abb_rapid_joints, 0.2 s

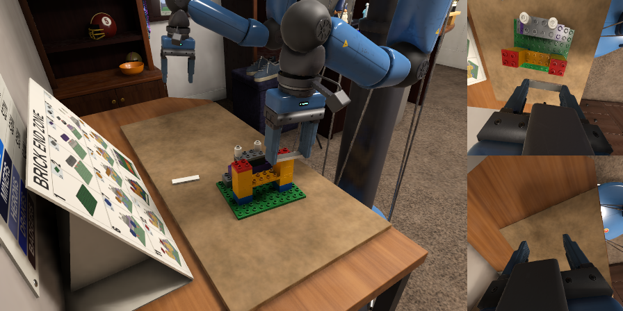R joints 13 4 115 0 -110 91, 460 -303 144, 15 -3 -99, -96 24 -15, 70. L joints 3 2 115 0 -113 -101, 448 231 136, 8 0 -100, -99 15 -8, 63. Torso joints 740. Base. Camera 776 605 446, -41 -74 -54, -86 51 -4
T_ROB_R: MoveAbsJ [13.0,3.5,115.2,0.2,-110.0,90.9], vmax, fine, tool0;
T_ROB_R: g_MoveTo 70.1;
T_ROB_L: MoveAbsJ [2.5,2.5,115.3,0.4,-113.3,-100.9], vmax, fine, tool0;
T_ROB_L: g_MoveTo 63.1;
Set_torso [740.3];
Set_base [0.0,0.0,0.0];

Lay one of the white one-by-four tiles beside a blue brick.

T_ROB_R: MoveAbsJ [13.1,3.5,115.2,0.2,-110.0,90.8], vmax, fine, tool0;
T_ROB_L: MoveAbsJ [3.4,2.2,107.8,-0.1,-107.9,-100.9], vmax, fine, tool0;
T_ROB_L: g_MoveTo 53.1;
Set_base [-0.1,0.1,0.0];
